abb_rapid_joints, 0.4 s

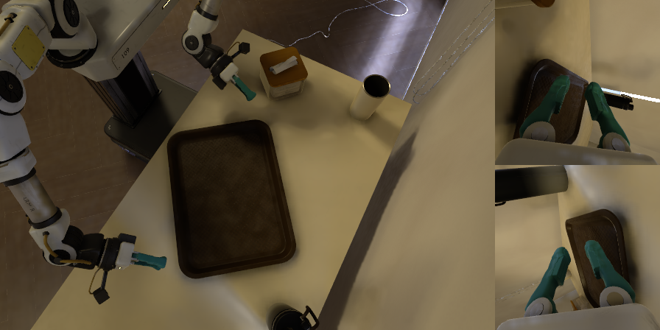R joints 61 63 11 77 -106 -52 -52, 512 -510 116, 83 29 -47, -38 -31 -87, 20. L joints 15 65 48 126 16 -74 -153, 481 -30 118, 90 -17 -39, 31 -37 87, 20. Torso joints 621. Camera 710 -448 879, -17 30 -94, 87 49 0
T_ROB_R: MoveAbsJ [60.9,63.2,11.2,77.3,-105.7,-52.4,-51.8], vmax, fine, tool0;
T_ROB_R: g_MoveTo 19.6;
T_ROB_L: MoveAbsJ [14.8,64.7,48.4,125.7,16.4,-73.6,-152.8], vmax, fine, tool0;
T_ROB_L: g_MoveTo 20.1;
Set_torso [621.1];

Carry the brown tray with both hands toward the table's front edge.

T_ROB_R: MoveAbsJ [60.8,62.8,11.0,77.5,-105.6,-52.6,-51.6], vmax, fine, tool0;
T_ROB_L: MoveAbsJ [15.1,64.3,48.8,125.9,16.6,-73.5,-153.0], vmax, fine, tool0;
Set_torso [578.3];
